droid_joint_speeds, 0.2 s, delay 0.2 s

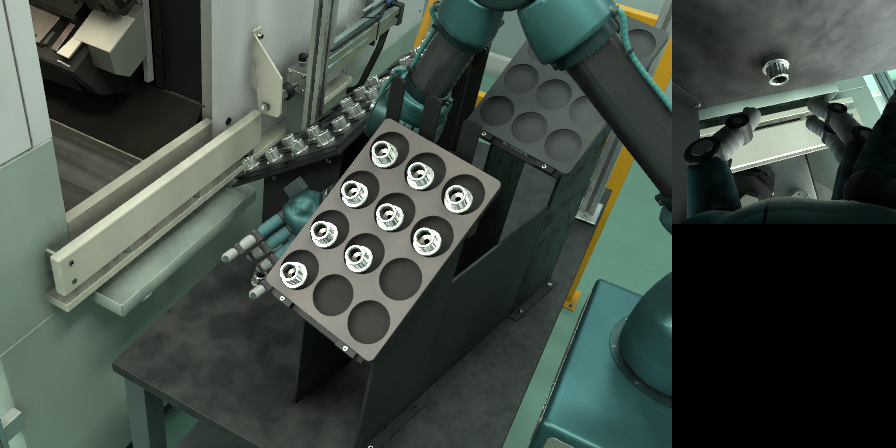R joints 0 47 123 -15 -27 -92, 631 72 75, 60 22 -77, -6 97 23, 45, tips 0 -33 145, 35 100 131, 12 30 146, -12 30 146, -35 100 131. Camera 186 819 860, 32 -71 -63, -87 -48 10

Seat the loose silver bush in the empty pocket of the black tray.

[-0.02, 0.20, -0.07, 0.00, -0.13, -0.02, 0.69, 0.000, 0.022, -0.001, 0.000, -0.004, 0.005, 0.000, -0.022, 0.000, 0.000, -0.022, 0.000, 0.000, -0.004, 0.005]
